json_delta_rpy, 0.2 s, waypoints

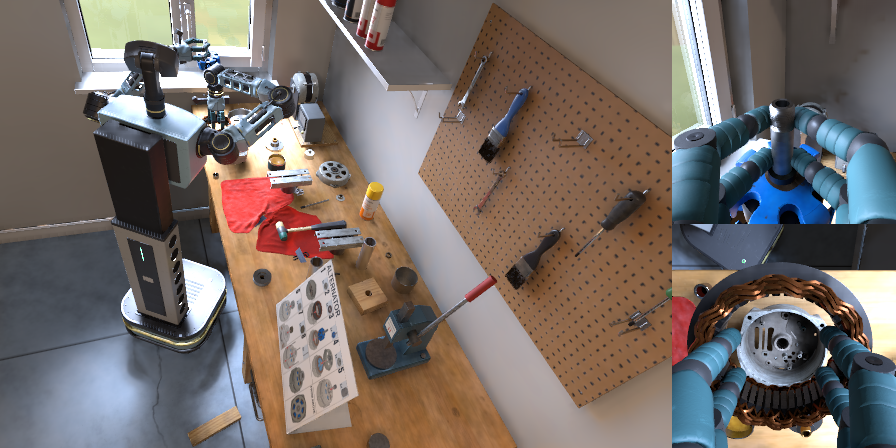R 363 -67 190, 0 0 -100, 81 58 0, 59, tips 18 -40 137, 19 35 138, -19 34 139, -19 -40 138. L 546 63 405, 82 -57 0, -57 -82 0, 8, tips 18 11 130, 19 -13 131, -19 -14 131, -19 12 130. Base. Camera -1021 -754 1281, 69 4 -72, 25 -95 19

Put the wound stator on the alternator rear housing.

{"right": {"position": {"x": -4.8, "y": -1.3, "z": -35.0}, "rotation": {"roll": 0.1, "pitch": -0.1, "yaw": -0.2}, "grip": 1.00, "thumb": {"thumb_x": 12.9, "thumb_y": -53.7, "thumb_z": -26.5}, "index": {"index_x": 0.0, "index_y": 68.9, "index_z": -36.0}, "middle": {"middle_x": 0.0, "middle_y": 69.2, "middle_z": -36.0}, "ring": {"ring_x": 0.0, "ring_y": -63.2, "ring_z": -36.2}}, "left": {"position": {"x": -4.8, "y": -1.3, "z": -35.0}, "rotation": {"roll": 0.0, "pitch": -0.3, "yaw": -0.2}, "grip": 0.00, "thumb": {"thumb_x": 0.4, "thumb_y": -21.1, "thumb_z": -11.4}, "index": {"index_x": 0.0, "index_y": 35.3, "index_z": -22.7}, "middle": {"middle_x": 0.0, "middle_y": 35.7, "middle_z": -22.8}, "ring": {"ring_x": 0.0, "ring_y": -32.9, "ring_z": -21.7}}, "base": {"forward": -0.2, "left": 0.2, "turn_left": 0.0}}
